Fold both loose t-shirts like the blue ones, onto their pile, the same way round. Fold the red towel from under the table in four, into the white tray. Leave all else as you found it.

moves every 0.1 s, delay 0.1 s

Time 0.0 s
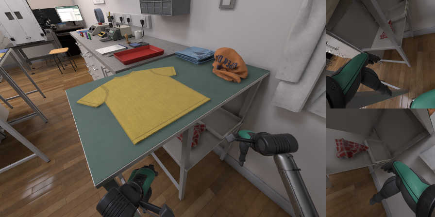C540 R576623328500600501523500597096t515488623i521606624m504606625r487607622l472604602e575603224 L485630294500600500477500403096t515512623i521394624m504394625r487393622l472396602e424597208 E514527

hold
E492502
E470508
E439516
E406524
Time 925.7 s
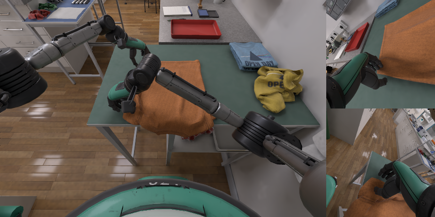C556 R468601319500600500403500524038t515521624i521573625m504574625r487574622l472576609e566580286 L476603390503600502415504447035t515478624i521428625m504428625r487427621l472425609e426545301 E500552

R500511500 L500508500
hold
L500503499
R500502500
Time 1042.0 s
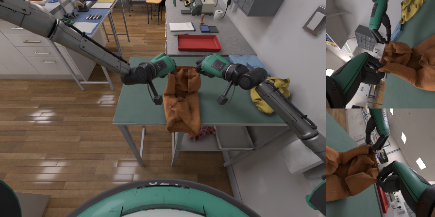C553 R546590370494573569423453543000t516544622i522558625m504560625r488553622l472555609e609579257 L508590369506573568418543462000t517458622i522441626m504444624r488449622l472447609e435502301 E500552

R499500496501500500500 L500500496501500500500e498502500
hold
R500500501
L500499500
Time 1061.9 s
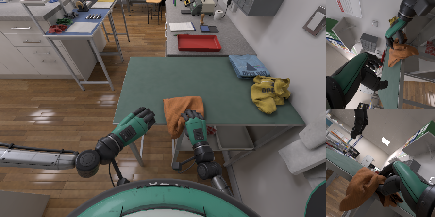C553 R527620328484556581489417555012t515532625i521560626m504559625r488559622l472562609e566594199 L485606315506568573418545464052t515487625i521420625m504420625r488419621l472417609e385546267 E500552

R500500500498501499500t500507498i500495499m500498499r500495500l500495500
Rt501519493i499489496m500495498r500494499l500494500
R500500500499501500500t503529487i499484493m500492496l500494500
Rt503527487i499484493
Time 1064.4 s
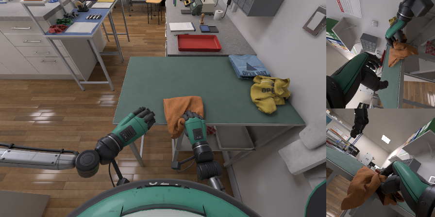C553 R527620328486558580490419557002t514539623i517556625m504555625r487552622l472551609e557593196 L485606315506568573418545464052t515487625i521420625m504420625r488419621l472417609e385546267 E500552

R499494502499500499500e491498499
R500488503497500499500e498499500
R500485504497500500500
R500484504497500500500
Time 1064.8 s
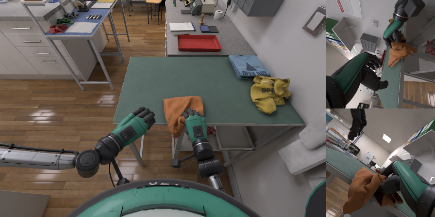C553 R527616329486561578489420560002t514539623i517556625m504555625r487551622l472551609e554592196 L485606315506568573418545464052t515487625i521420625m504420625r488419621l472417609e385547267 E500552

R500484504497500499500
R500484504497500499500
R500484506497500499500
R501484509496500500500
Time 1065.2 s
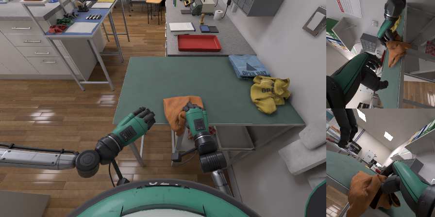C553 R527609331487565575488424564002t514539623i517555625m504555625r487551622l472551609e558594198 L485606315506568573418545464052t515487625i521420625m504420625r488419621l472417609e385547267 E500552

R501485511496500500500
R500485512496500499500
R500485512495500499500
R501485511495500499500e511509520
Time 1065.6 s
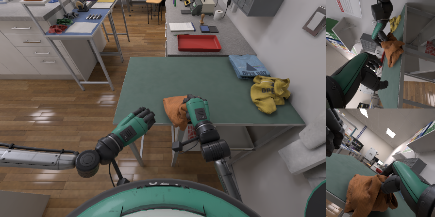C553 R527604335487569571488428568002t514539623i517555625m504555625r487551622l472551609e560596203 L485606315506568573418545464052t515487625i521420625m504420625r488419621l472417609e385547267 E500552

R501485511496500499500e515508523
R501485511496500499500e518508526
R501486513495500499500e520507530
R501489515494500499500e520505534
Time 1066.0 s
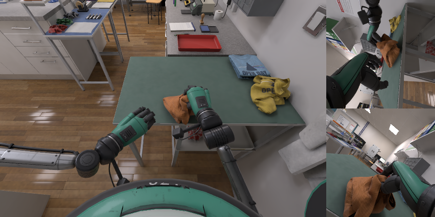C553 R528597341488575565487434574002t514538623i517555625m504555625r487551622l472551609e569601216 L485606315506568573418545464052t515487625i521420625m504420625r488419621l472417609e385546267 E500552

R501489516494500499500e519503536
R502490517495500499500e514502534
R502490517495500499500e506502532
R501490516494500499500e501501531
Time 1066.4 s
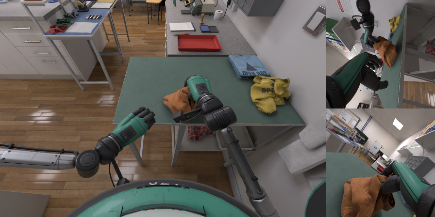C553 R528593347490580560486439578002t514538623i517555625m504555625r487551622l472551609e574602228 L485606315506568573418545464052t515487625i521420625m504420625r488419621l472417609e385546267 E500552

R501490516494500499500e499500530
R501489516495500499500e498499529
R501486514495500499500e497497529
R502482512494501499500e497496530
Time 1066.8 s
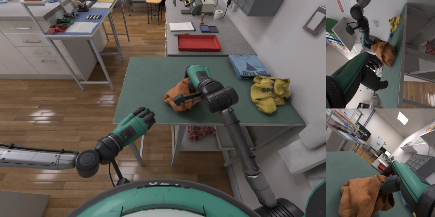C553 R529588354491585552485448584002t514538624i517555625m504555625r487551622l472551609e574601244 L485606315506568573418545464052t515487625i521420625m504420625r488419621l472417609e385546267 E500552

R503479511494501499500e496495530
R503480510494500499500e496494530
R502480510495500499500e502490531
R502479511495500499500e509486533
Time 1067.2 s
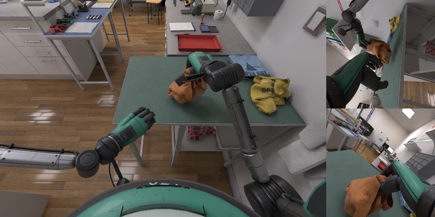C553 R530581358492589545484454588002t514538624i517555625m504555625r487551622l472551609e572599254 L485606315506568573418545464052t515487625i521420625m504420625r488419621l472417609e385546267 E500552

R503479511494500499500e506485533
R503481510494500499500e500486529
R501487507
R500493503499500500500
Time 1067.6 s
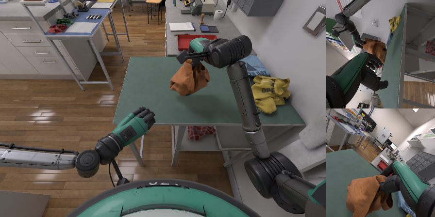C553 R531573362494592538484462591001t514538624i517555625m504555625r487551622l472551609e574593268 L485606315506568573418545464052t515487625i521420625m504420625r488419621l472417609e385547267 E500552

hold
R501500499
hold
hold
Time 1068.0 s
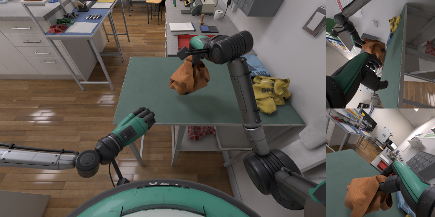C553 R531572363493593537484462591001t514538624i517555625m504555625r487551622l472551609e574593270 L485606315506568573418545464052t515487625i521420625m504420625r488419621l472417609e385547267 E500552

hold
hold
hold
hold
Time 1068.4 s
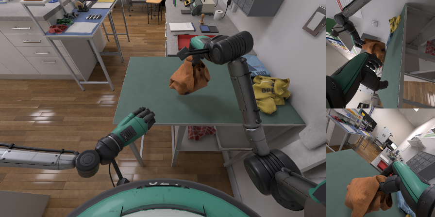C553 R531572363493593537484462591001t514538624i517555625m504555625r487551622l472551609e574593270 L485606315506568573418545464052t515487625i521420625m504420625r488419621l472417609e385547267 E500552

hold
hold
hold
hold
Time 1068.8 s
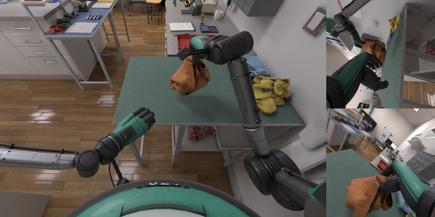C553 R531572363493593537484462591001t514538624i517555625m504555625r487551622l472551609e574593270 L485606315506568573418545464052t515487625i521420625m504420625r488419621l472417609e385547267 E500552

hold
hold
hold
hold
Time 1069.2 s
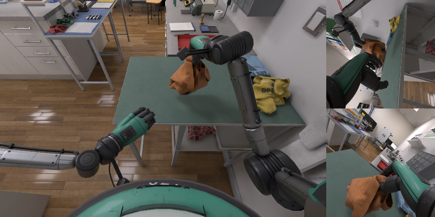C553 R531572363493593537484462591001t514538624i517555625m504555625r487551622l472551609e574593270 L485606315506568573418545464052t515487625i521420625m504420625r488419621l472417609e385547267 E500552

hold
hold
hold
R500507498
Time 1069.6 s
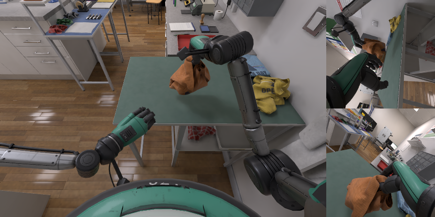C553 R531572363493593537484462591001t514538624i517555625m504555625r487551622l472551609e574593270 L485606315506568573418545464052t515487625i521420625m504420625r488419621l472417609e385547267 E500552

R500514495
R500517494
R500516494
R500516494
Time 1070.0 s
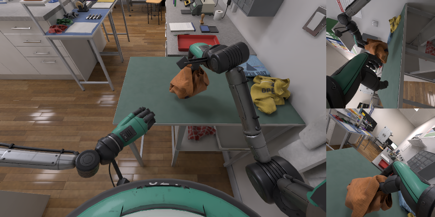C553 R531578361493593537484462591001t514538624i517555625m504555625r487551622l472551609e575595266 L485606315506568573418545464052t515487625i521420625m504420625r488419621l472417609e385547267 E500552

R500516495
R500517503498500500500
R500517511497500500500
R499517515497500499500
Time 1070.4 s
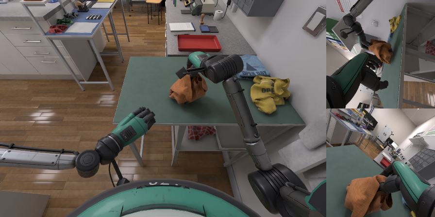C553 R531586362493593535484464592001t514538624i517555625m504555625r487551622l472551609e576596262 L485606315506568573418545464052t515487625i521420625m504420625r488419621l472417609e385547267 E500552

R499517516497500499500t505529486
R500516516497500500500
R500515515497500500500
R501514515498500499500
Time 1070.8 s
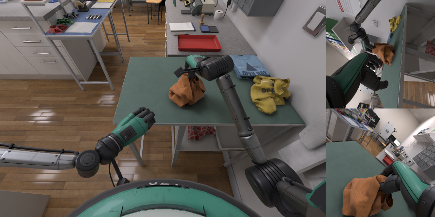C553 R531594368494595530483469594001t514538624i517555625m504555624r487551622l472551609e574595265 L485606315506568573418545464052t515487625i521420625m504420625r488419621l472417609e385547267 E500552

R500513517498500499500
R500513517
R500512517498500500500
R500512517498500500500
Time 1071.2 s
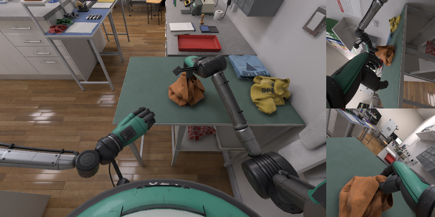C553 R531600376495596527483472595001t514538624i517555625m504555624r487551622l472551609e572593269 L485606315506568573418545464052t515487625i521420625m504420625r488419621l472417609e385547267 E500552

R500511517498500500500e502492513
R500512517498500499500e507490515
R501512517498500499500e503491514
R501513515498500500500e497494510
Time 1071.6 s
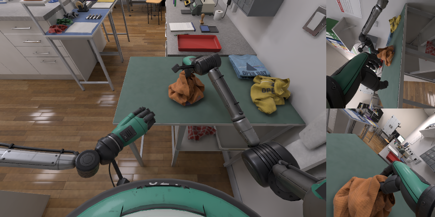C553 R531604383496597524483475595001t514538624i517555625m504555624r487551622l472551609e573590274 L485606315506568573418545464052t515487625i521420625m504420625r488419621l472417609e385546267 E500552

R500512513e495495508
R500511512499500500500e496495508
R500511512e500492510
R500512512499500500500e503490511
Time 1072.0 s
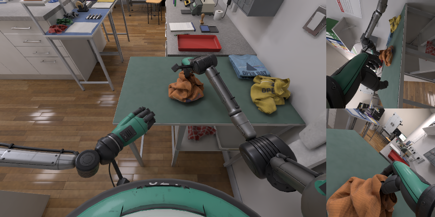C553 R531610388496597522483478596001t514538624i517555625m504555624r487551622l472551609e572587278 L485606315506568573418545464052t515487625i521420625m504420625r488419621l472417609e385546267 E500552

R501512511498501500500e501491510
R500507507
hold
hold
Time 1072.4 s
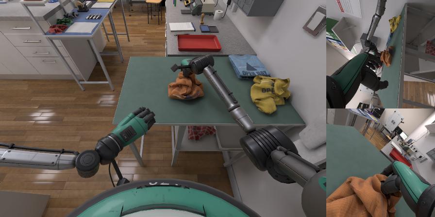C553 R531614392496598520483479596001t514538624i517555625m504555624r487551622l472551609e572584282 L485606315506568573418545464052t515487625i521420625m504420625r488419621l472417609e385547267 E500552

hold
hold
hold
hold
R500499503t504526488i502485493m501494497r500500499l500501500
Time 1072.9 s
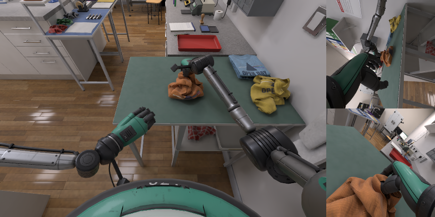C553 R531614392496598520483479596001t514538624i517555625m504555624r487551622l472551609e572584282 L485606315506568573418545464052t515487625i521420625m504420625r488419621l472417609e385547267 E500552

R500498506t503516495i502491497m500497499r500503500l500504500
R500496507t501497500i503505500m500507501r500510500l499511500
R500494507t500486501i503514500m500515501r501514500l500518500
R500494507t500477501i502522500m500521500r501517500l500518500
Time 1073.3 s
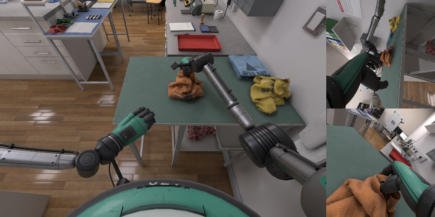C553 R531613395496598520483479596006t515537624i520557625m504559625r487557622l472558609e571583284 L485606315506568573418545464052t515487625i521420625m504420625r488419621l472417609e385547267 E500552

R500494506t500495500i501503500m500501500r500502500l501502500e502493507
R501490507501500500500t500500499i500499500m500498500r500502500l501501500
R503487508502500500500t500499500i500501500m500501500r500505500l501505500
R503485508t500491500i500510500m500511500r500513500l500512500
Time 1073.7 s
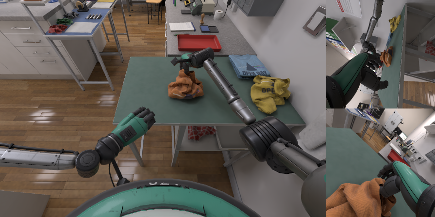C553 R531609398496598521483478596026t515526624i521567625m504567625r488566622l472568609e571580287 L485606315506568573418545464052t515487625i521420625m504420625r488419621l472417609e385546267 E500552

R502485508501500500500r500510500l500510500
R502485508502500500500m500505500
R505485507502499500500
R515485501502496501500
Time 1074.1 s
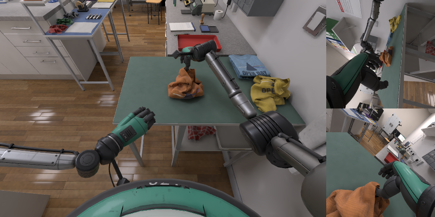C553 R532603401496597524483476596045t515517624i521577625m504577626r488577622l472580609e571577289 L485606315506568573418545464052t515487625i521420625m504420625r488419621l472417609e385546267 E500552

R526486494503493501500
R532487491503492501500
R533486491503492501500
R532486492503491501500
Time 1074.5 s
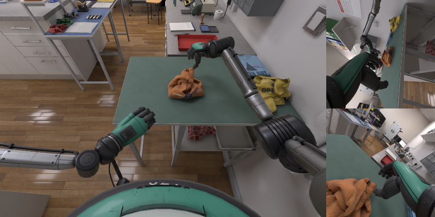C553 R543596399492596527474472592045t515516624i521577625m504577626r488577622l473580609e579577287 L485606315506568573418545464052t515487625i521420625m504420625r488419621l472417609e385546267 E500552

R531487492503491502500
R531487492503491502500
R529487492503492501500
R518492495
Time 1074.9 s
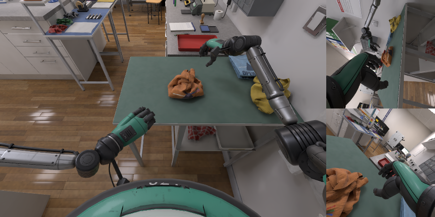C553 R557591396487594531462466586045t515516624i521577625m504577626r488577622l473580609e590576282 L485606315506568573418545464052t515487625i521420625m504420625r488419621l472417609e385546267 E500552

R506497498
R500499500500499500500
R499500501
hold
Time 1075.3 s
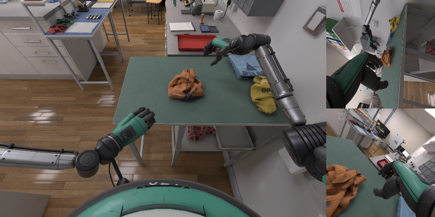C553 R560589395485594531460465585045t515516624i521577625m504577626r488577622l473580609e593575281 L485606315506568573418545464052t515487625i521420625m504420625r488419621l472417609e385546267 E500552

hold
hold
hold
hold
B501499500
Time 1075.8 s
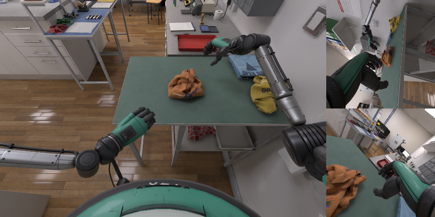C553 R560589395485594531460466585045t515516624i521577625m504577626r488577622l473580609e593575281 L485606315506568573418545464052t515487625i521420625m504420625r488419621l472417609e385546267 E500552

B507495500
B516488500
B525481500
B530476500
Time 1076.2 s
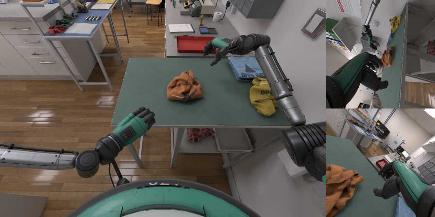C553 R560588396486594532460465585045t515516624i521577625m504577626r488577622l473580609e595575283 L485606315506567574418546465052t515487625i521420625m504420625r488419621l472417609e386547268 E500552

B532475500
B529477500
B523482500
B514489500
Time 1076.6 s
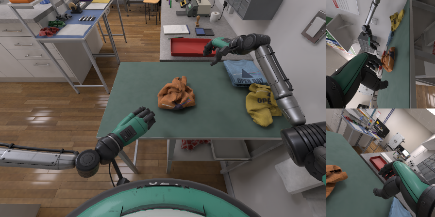C554 R559590395485594531460466585045t515516624i521577625m504577626r488577622l473580609e591575278 L484606315505568573418545464052t515487625i521420625m504420625r488419621l472417609e383546264 E500552

hold
hold
hold
hold
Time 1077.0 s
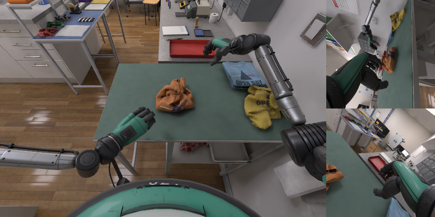C553 R560589395486594531460465585045t515516624i521577625m504577626r488577622l473580609e594575282 L485606315506568574418546464052t515487625i521420625m504420625r488419621l472417609e385546267 E500552

hold
hold
hold
hold
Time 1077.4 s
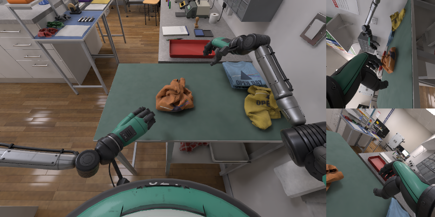C554 R559590395485594531460466585045t515516624i521577625m504577626r488577622l473580609e593575281 L484606315506568573418545464052t515487625i521420625m504420625r488419621l472417609e384546266 E500552

hold
hold
hold
L504499502500501499500
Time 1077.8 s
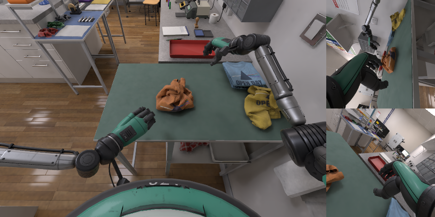C553 R560589395485594531460466585045t515516624i521577625m504577626r488577622l473580609e593575281 L485606315506568573418545464052t515487625i521420625m504420625r488419621l472417609e385546267 E500552

L510497505501504497500
L518495509502508494500
L527492512502512492500
L534490514501515491500
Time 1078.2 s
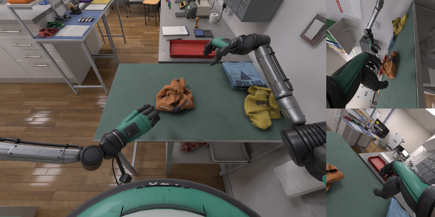C553 R560589395485594531460466585045t515516624i521577625m504577626r488577622l473580609e593575281 L491604318516566574419551472052t515487625i521420625m504420625r488419621l472417609e386547269 E500552

L539489516500518491500e513506517
L542489516499520492500e515508518
L542489516497521495500e519507521
L541490518495521498500
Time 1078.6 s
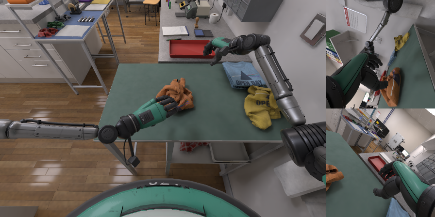C553 R560589395486594531460466585045t515516624i521577625m504577626r488577622l473580609e593575281 L509600325543563565421561494052t515487625i521420625m504420625r488419621l472417609e392549277 E500552

L538492521493519502500
L532493524491516506500
L526493529489511509500e528506522
L519493534487505512500e529502522
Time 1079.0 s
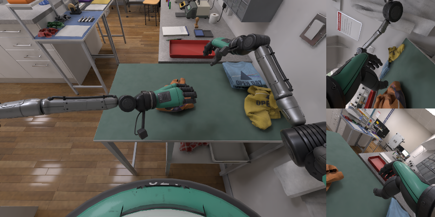C553 R559589395486594531460466585045t515516624i521577625m504577626r488577622l473580609e593575281 L526596335553574541417555508052t515487625i521420625m504420625r488419621l472417609e405553289 E500552

L513492537486499514500e530502520
L506491538486494514500e529503516
L501491537486490514500e527502514
L497491534485487513500e526501512
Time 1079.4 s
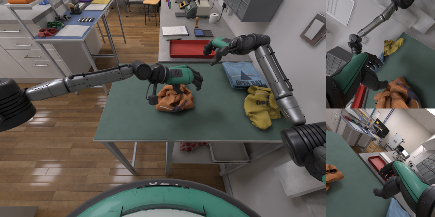C553 R559589395486594531460466585045t515516624i521577625m504577626r488577622l473580609e593575281 L529593351534590526408537492052t515487625i521420625m504420625r488419621l472417609e418554297 E500552

L494491530485485511500e523502509
L492491525487484509500e520501507
L492494519489486507500e516501505
L493496513491488506500e513500504
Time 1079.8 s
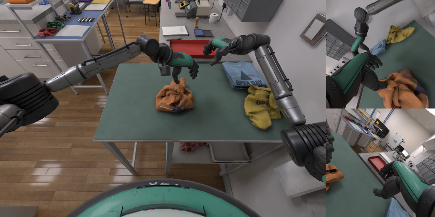C553 R559589395485594531460466585045t515516624i521577625m504577626r488577622l473580609e593575281 L526591361518597513408522468052t515487625i521420625m504420625r488419621l472417609e426555300 E500552

L495497508494491504500e509500503
L497498505497495502500e504500501
Le502500501
hold
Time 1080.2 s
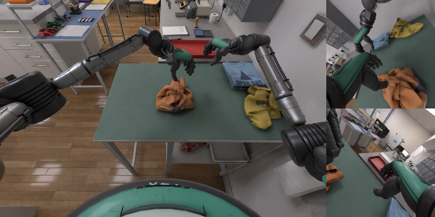C553 R559589395485594531460466585045t515516624i521577625m504577626r488577622l473580609e593575281 L524590364513599506411514456052t515487625i521420625m504420625r488419621l472417609e430555301 E500552

hold
L506515503500506502500t500493500i500506500m500506500r500506500l500505500
L511530507499512504500t500488500i500511500m500511500r500511500l500510500
L513537509498514505500t500498500i500502500m500502500r500506500l500506500
L513535510499513504500t501492498i500503499m500502499r500506500l500506500
